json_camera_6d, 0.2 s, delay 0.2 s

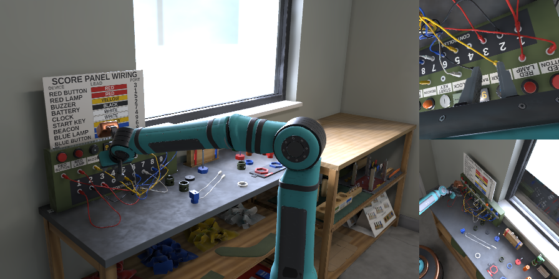R -369 102 1360, -46 41 79, -82 14 -55, 25. Camera 1508, 1 -96 -28
{"arm": {"position": [-0.369, 0.102, 1.360], "rotation": [0.338, 0.902, -0.267, -0.822, 0.145, -0.550], "gripper": 0.025}}

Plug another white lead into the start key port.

{"arm": {"position": [-0.260, 0.090, 1.426], "rotation": [0.208, 0.922, -0.328, -0.933, 0.087, -0.348], "gripper": 0.025}}
